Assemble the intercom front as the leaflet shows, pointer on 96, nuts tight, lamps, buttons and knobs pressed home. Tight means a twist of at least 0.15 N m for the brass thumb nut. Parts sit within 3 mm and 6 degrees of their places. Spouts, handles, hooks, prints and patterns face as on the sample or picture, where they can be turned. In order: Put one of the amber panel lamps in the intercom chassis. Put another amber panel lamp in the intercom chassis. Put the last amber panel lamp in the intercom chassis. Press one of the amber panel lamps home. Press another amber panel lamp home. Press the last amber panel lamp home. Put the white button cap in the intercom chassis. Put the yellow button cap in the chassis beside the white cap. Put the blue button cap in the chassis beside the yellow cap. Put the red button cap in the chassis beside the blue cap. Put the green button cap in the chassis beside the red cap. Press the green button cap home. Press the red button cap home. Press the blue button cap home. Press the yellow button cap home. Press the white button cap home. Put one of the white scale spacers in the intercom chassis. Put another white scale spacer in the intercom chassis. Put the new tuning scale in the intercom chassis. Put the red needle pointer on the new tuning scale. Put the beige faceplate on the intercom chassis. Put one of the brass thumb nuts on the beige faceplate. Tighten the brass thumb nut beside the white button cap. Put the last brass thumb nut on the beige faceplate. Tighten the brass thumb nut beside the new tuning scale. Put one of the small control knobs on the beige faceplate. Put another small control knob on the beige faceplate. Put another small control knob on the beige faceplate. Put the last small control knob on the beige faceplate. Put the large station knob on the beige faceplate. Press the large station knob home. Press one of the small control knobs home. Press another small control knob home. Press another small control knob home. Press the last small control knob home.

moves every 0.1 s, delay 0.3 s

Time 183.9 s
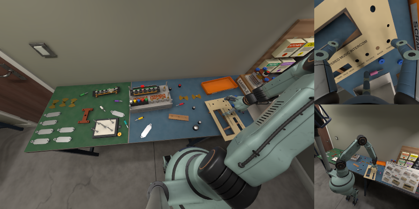C559 R633661342500598522574486565125t500430646i561535647m439535647e598526299 E495560

hold
R500501500
hold
hold
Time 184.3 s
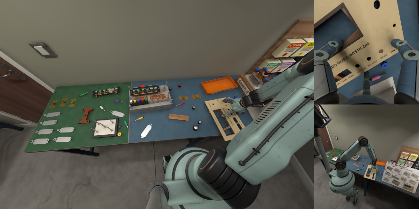C559 R633666342500598522574485565125t500430646i561535647m439535647e600529301 E495560

Rt500506500i496497500m504498500
hold
Ri496497500m504498500
Rt500498500i495498500m504498500
Ri495498500m504498500
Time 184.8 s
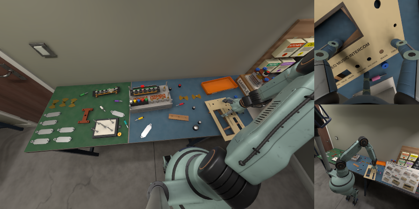C559 R633666342500598522574485565122t500431646i560535647m440535647e600530301 E495560

Ri495498500m499500500
Ri495497500m499500500
Ri495497500
Ri495497500
